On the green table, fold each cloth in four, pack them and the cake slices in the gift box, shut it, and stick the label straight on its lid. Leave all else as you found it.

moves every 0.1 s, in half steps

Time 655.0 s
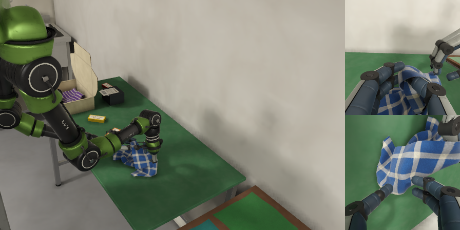C531 R494737543490590543459457580032t500475645i512524646m488523646e435679468 L472733561589510544545500411000t500503645i512495647m488497647e342685531

Ri500499500
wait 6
R503494492507504502500 L500494500497502506500
R506490483513510505500 L501490501495502510500
R513488472522518509500 L503482503492502518500
R517484465529522511500 L503478506491502522500
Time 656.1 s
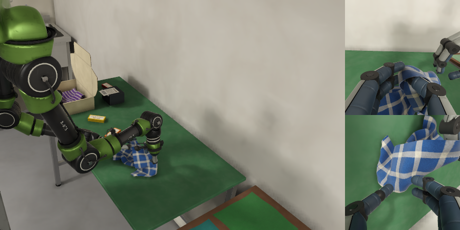C531 R495735541490586549464451579031t500476645i512523646m488523646e435680465 L472732561589516543544500410000t500503645i512495647m488497647e341684531

R519482461532526511500 L502474509489502526500
R517482460535526511500 L501472510487502528500
R513484461535528511500 L502472509487502528500
R512484462535528511500 L502472511487502528500t500471481m500523487
R507486466533528513500 L504472513489504529500
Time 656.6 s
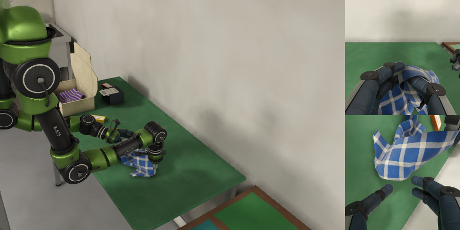C531 R499732534495571570484430569031t500476645i512523646m488523646e430683455 L473727563585536539542500409000t500503645i512495647m488497647e340684530

R504486469535526514500 L504472513493506528500
R500488470533526516500 L502470511503510530500
R499488469532528517500 L502468514513514529500
R492488467532528520500 L502466514519518529500
R489488467532528520500 L502466514521522529500
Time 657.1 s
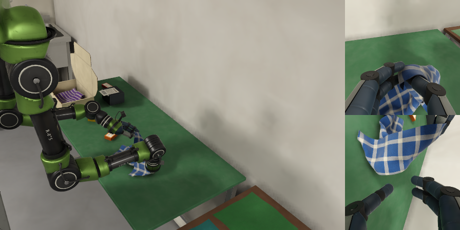C531 R500729528502554584503416554031t500476645i512523646m488523646e423684448 L474722565579551534535509407000t500503645i512495647m488497647e344685531

R484488468532526520500 L502464514524522529500
R483492470532526520500 L504464513524522529500
R480494472532526520500 L505464512524522529500
R480496478530526518500 L504468510524522529500
R481498482527524518500 L504470507526524525500
